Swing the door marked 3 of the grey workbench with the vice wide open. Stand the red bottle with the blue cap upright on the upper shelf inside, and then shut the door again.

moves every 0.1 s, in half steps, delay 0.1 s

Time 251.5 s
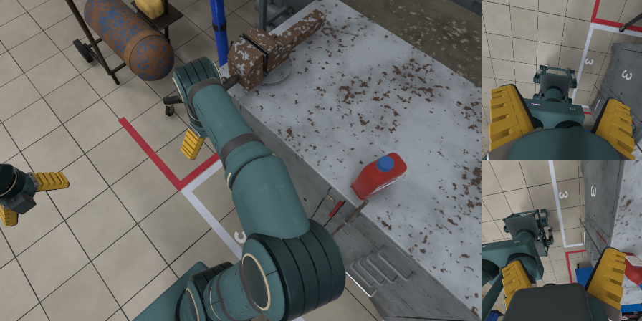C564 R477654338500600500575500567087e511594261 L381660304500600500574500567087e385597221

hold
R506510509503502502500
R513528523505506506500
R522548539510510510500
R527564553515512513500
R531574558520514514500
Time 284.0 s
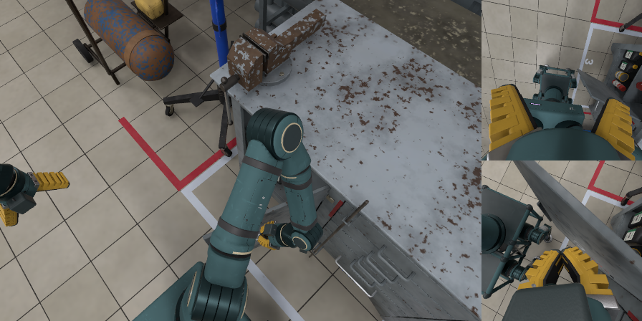C564 R508754303444581515526500597000e512642333 L381660304500600500574500567087e385597221

hold
hold
R490500522500510500500
R477500547500520500500e472488505
R469502563502528501500
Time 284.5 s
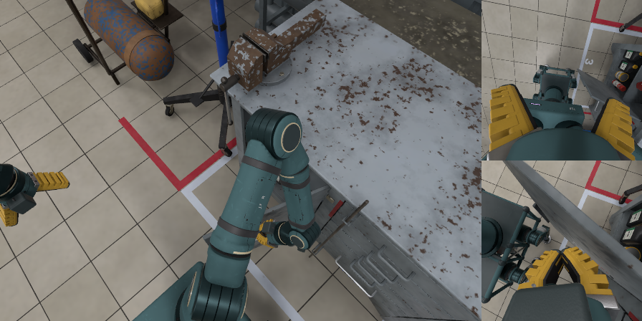C564 R507754307445581518531500595000e511642334 L381660304500600500574500567087e385597221

R466504571501534503500
R467506584505538503500
R498504506498500499510
R497504508498500499505
hold
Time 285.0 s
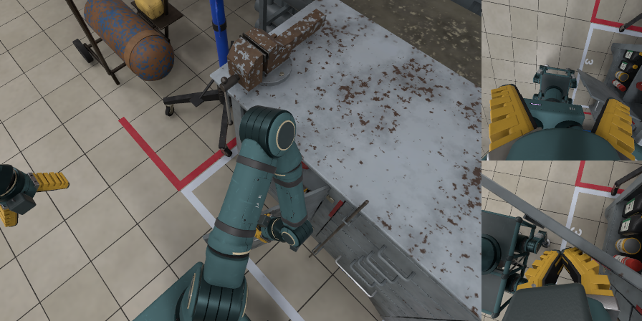C564 R504754310449583523545502589000e508640334 L381661304500600500574500567087e385597221

hold
hold
hold
R497502505
R498502503
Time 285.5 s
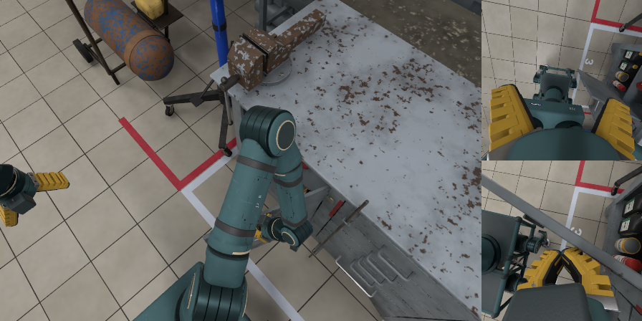C564 R504754310449583524544502590001e508640334 L381660304500600500574500567087e385597221

R499502502499500502500
hold
R500502500
R497504491502500501500
R491508477502500504500
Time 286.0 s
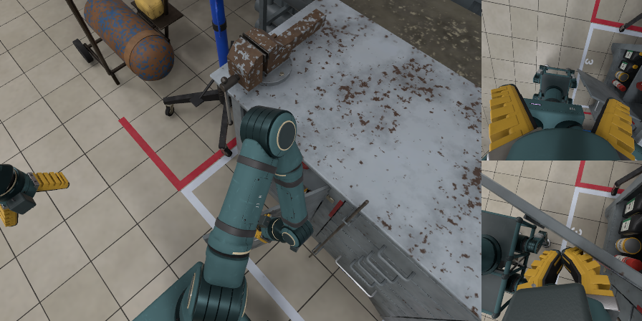C564 R504755310449582524545502589002e509640334 L381660304500600500574500567087e385597221

R489514473505502511500
R488524479509504516500
R487532491512508521500
R483538500515510527500
R476542500517510529500
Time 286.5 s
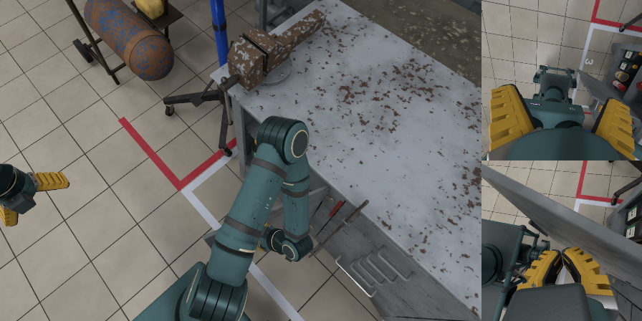C564 R501761305439573532548502587002e517654336 L381660304500600500574500567087e385597221

R467540492518510527500
R455536481518512527500
R444532469517514524500
R436528459517516521500e535616478
R433522456514516519500e525616471
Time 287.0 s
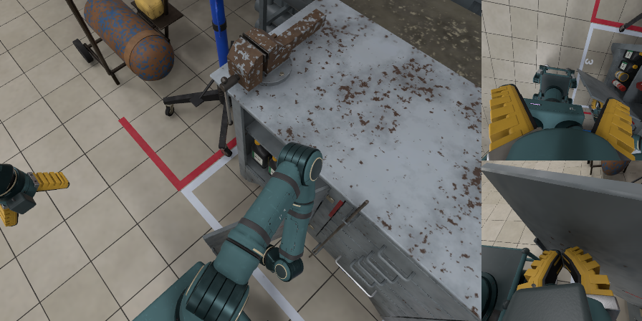C564 R489771301429549550558500582002e530681334 L381660304500600500574500567087e385597221

R434518462511512515500e512602472
R437514471511510512500
R447510488508508510500
R458508501505504506500
R473504508503502502500
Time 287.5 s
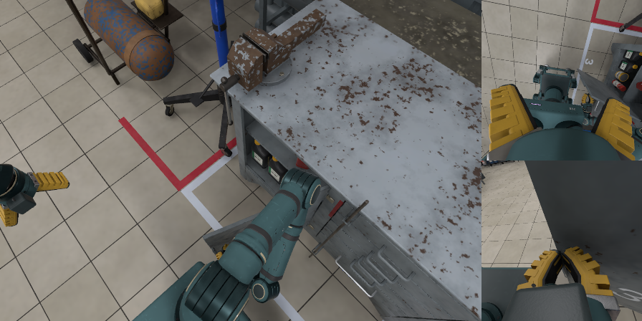C564 R472775294429535562566500575002e533707327 L381660304500600500574500567087e385597221

R486500510
R493500510
R497500508
R497500508
R497500508
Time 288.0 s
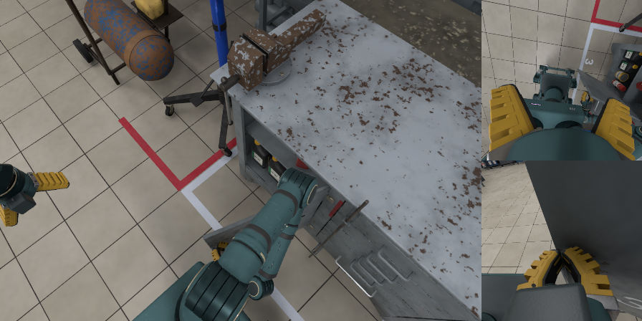C564 R469775296430534562566500575002e531708328 L381660304500600500574500567087e385597221

R498500506
R498500506
hold
hold
R497500505
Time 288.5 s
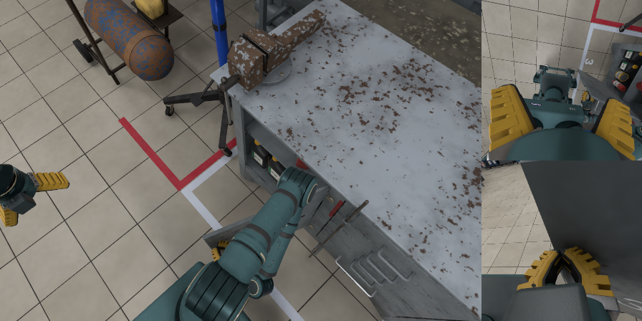C564 R469775297430534562566500575001e531707328 L381660304500600500574500567087e385597221

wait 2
R495500507
R495500511
R494500513
R493500514
R491500516
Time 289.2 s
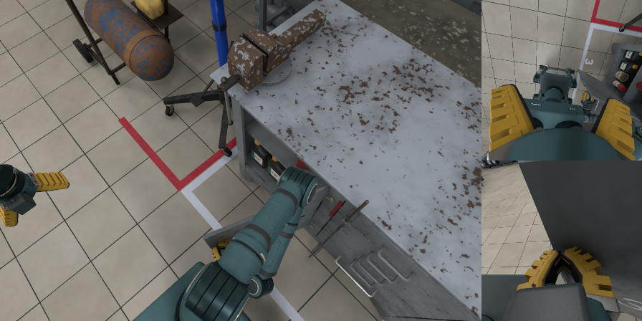C564 R469775297430534562566500575000e531707328 L381660304500600500574500567087e385597221

R490500518
R489500519
R488500521
hold
hold
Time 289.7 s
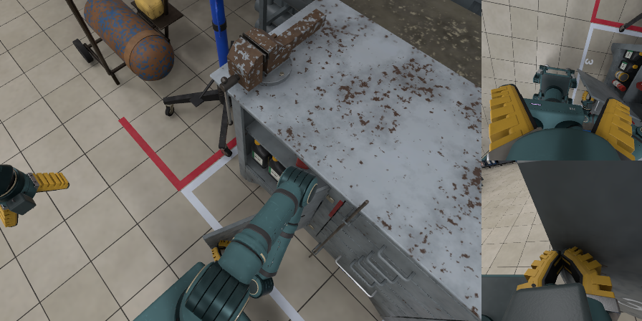C564 R469775297430535563567500575000e531707328 L381660304500600500574500567087e385597221

hold
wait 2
R486500524
R484500528
R484500530
R482500534
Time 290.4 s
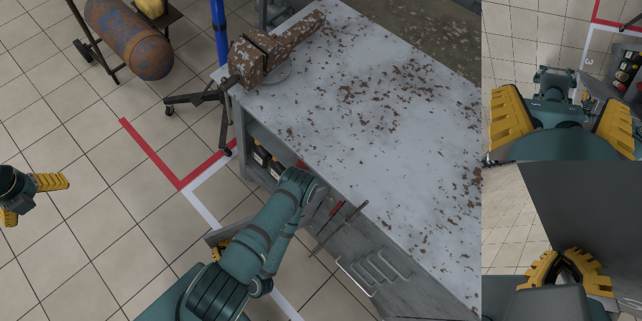C564 R469775297430535563567500574000e531707328 L381660304500600500574500567087e385597221

R481500535
R480500537501498503506
hold
hold
R478500536501498503490
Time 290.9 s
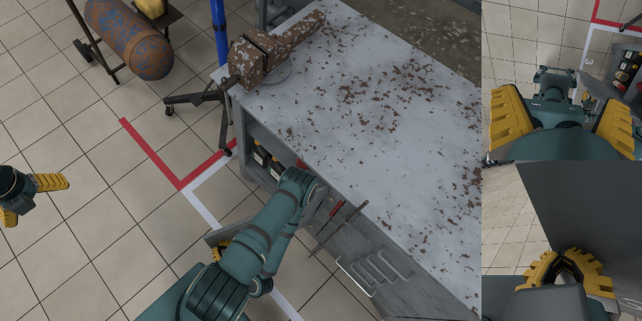C564 R469775298430535563567500574000e531707328 L382660304500600500574500567087e385597221

R478500536
hold
hold
hold
hold
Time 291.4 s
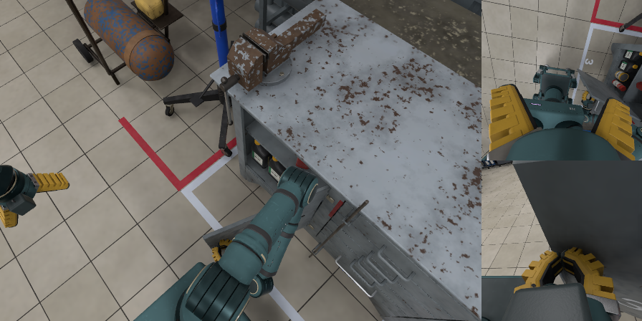C564 R469775298431535563567500574001e531707328 L382660304500600500574500567087e385597221

hold
hold
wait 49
R477500537
R474500541
R472500544
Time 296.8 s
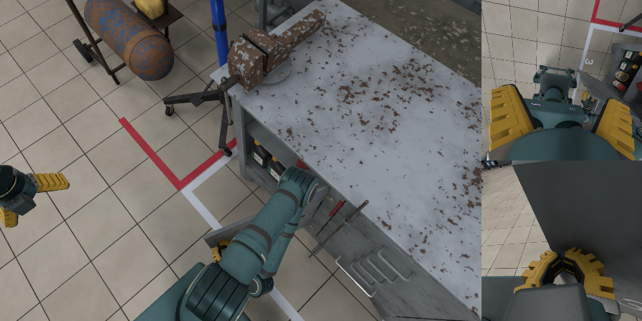C564 R469775298430534563567501574001e531707328 L382660304500600500574500567087e385597221

R498502503500500500510
hold
R497502508497498498503
hold
R499500512
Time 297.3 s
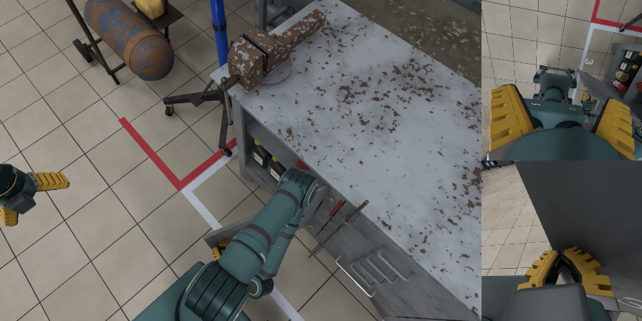C564 R469775297430534563567501574004e531708328 L381660304500600500574500567087e385597221

R501500516
hold
hold
R495500514
R493500517
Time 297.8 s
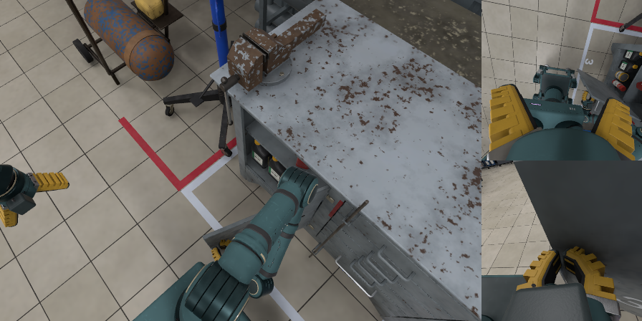C564 R470775297430535563567501574007e531707328 L381660304500600500574500567087e385597221

R491500520
R490500522
R489500524
R487500525
R486500527
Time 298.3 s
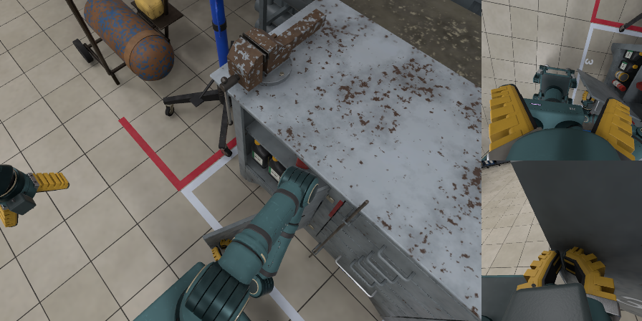C564 R470775298431535563568501574005e531707328 L381660304500600500574500567087e385597221

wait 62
R485500529
R483500532
hold
R483500532
hold
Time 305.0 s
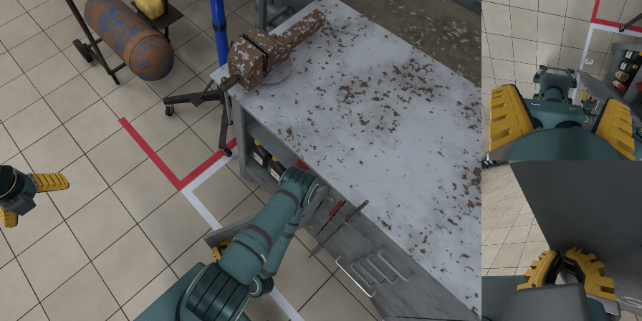C564 R470775298431535563568501573004e531706328 L382660304500600500574500567087e385597221

hold
hold
hold
hold
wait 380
R502498497
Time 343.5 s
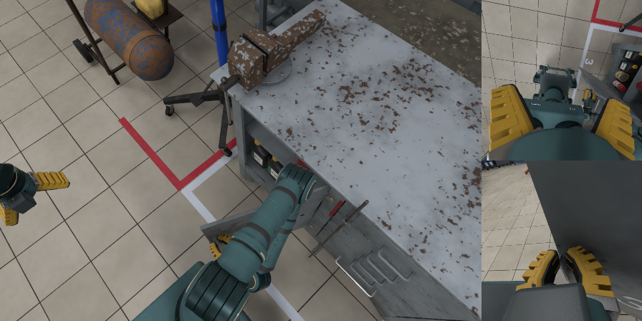C564 R468776302431534563568501574012e530705330 L381661305500600500574500567087e385597221

hold
hold
hold
hold
hold
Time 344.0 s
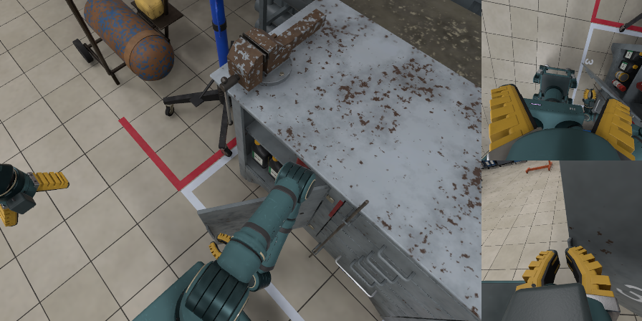C564 R468775302430535563567501574012e529704330 L381660304500600500574500567087e385597221

hold
hold
hold
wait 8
R502500528500508500488
R502500560501516498500
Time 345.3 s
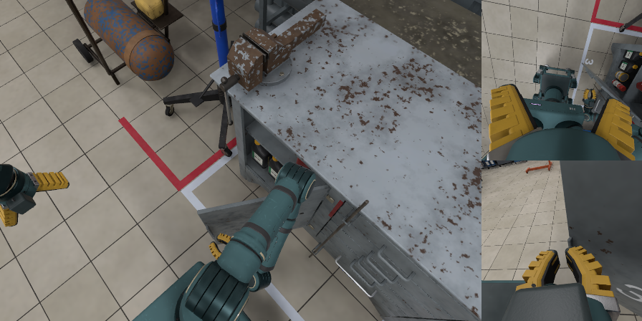C564 R468775303431535563568501574012e529704330 L381660304500600500574500567087e385597221

R502500586499522497500
R502500599498526499500
R503500609498530499500
R502500610499532497500
R505500610498536496500
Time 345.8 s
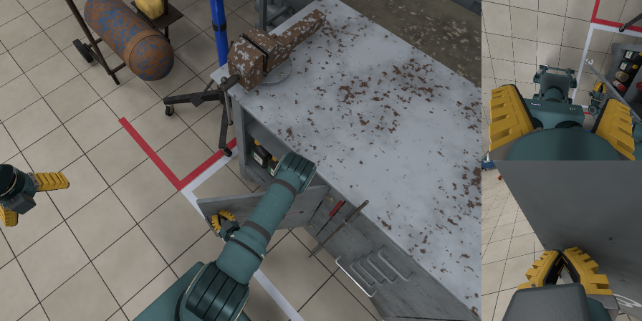C564 R469776328448536577583500556000e528695333 L381660304500600500574500567087e385597221

R509500611497538498500
R517500606498538499500
R523502608498538499500
R528502604497538498500
R535500601496538499500
